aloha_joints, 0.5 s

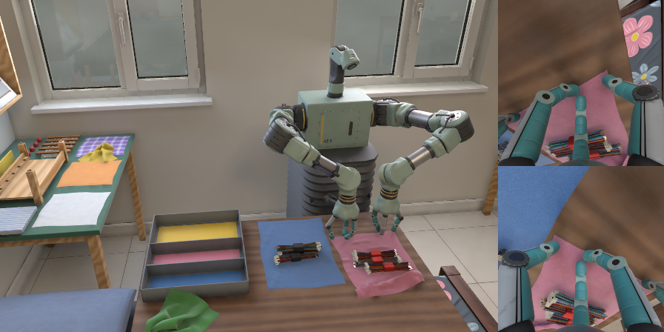R joints 105 17 -125 107 -101 66 153, 447 -63 18, -1 2 -100, -4 100 2, 29, tips 0 -45 147, 10 6 147, -10 6 147. L joints 104 21 -123 111 -105 68 159, 439 87 19, 0 -2 -100, -6 100 -2, 29, tips 0 45 147, 10 -6 146, -10 -6 147. Torso joints 242. Base. Camera 1656 -543 973, -88 10 -47, 12 99 -2
[1.821, 0.374, -2.155, 1.936, -1.839, 1.192, 2.784, 0.20, 0.000, 0.045, 0.147, 0.010, -0.006, 0.146, -0.010, -0.006, 0.147, 1.836, 0.296, -2.179, 1.872, -1.766, 1.146, 2.676, 0.21, 0.000, -0.045, 0.147, 0.010, 0.006, 0.147, -0.010, 0.006, 0.147, 0.242, 0.000, 0.000, 0.000]

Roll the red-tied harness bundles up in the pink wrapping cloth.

[1.808, 0.369, -2.158, 1.926, -1.847, 1.186, 2.787, 0.20, 0.000, 0.040, 0.147, 0.010, -0.006, 0.147, -0.010, -0.006, 0.147, 1.824, 0.290, -2.181, 1.857, -1.770, 1.141, 2.674, 0.21, 0.000, -0.045, 0.147, 0.011, 0.006, 0.147, -0.010, 0.006, 0.146, 0.242, 0.000, 0.000, 0.000]
